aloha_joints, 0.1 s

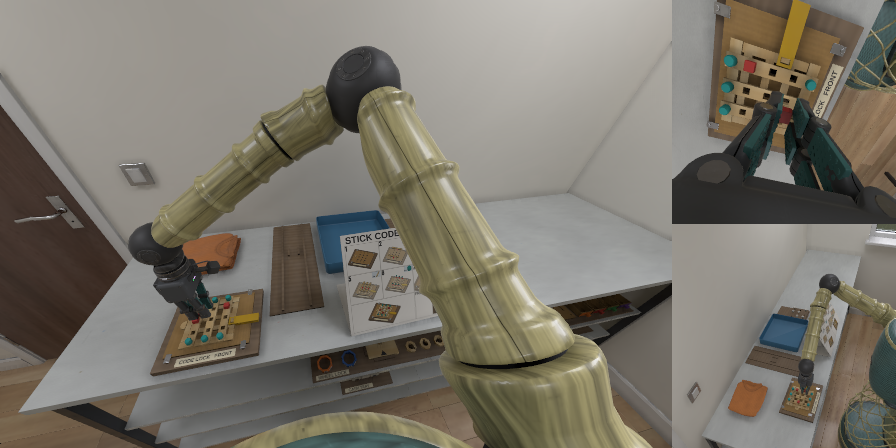R joints 124 -2 60 105 -59 -56 3, 558 232 970, 0 -1 -100, -100 8 0, 14. Torso joints 638. Base. Camera 134 -22 1501, 77 -21 -60, -27 -96 0
[2.157, -0.035, 1.043, 1.834, -1.037, -0.978, 0.049, 0.13, 0.638, 0.000, 0.000, 0.000]

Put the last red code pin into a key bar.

[2.136, -0.063, 1.022, 1.829, -1.060, -0.939, 0.071, 0.00, 0.637, 0.000, 0.000, 0.000]
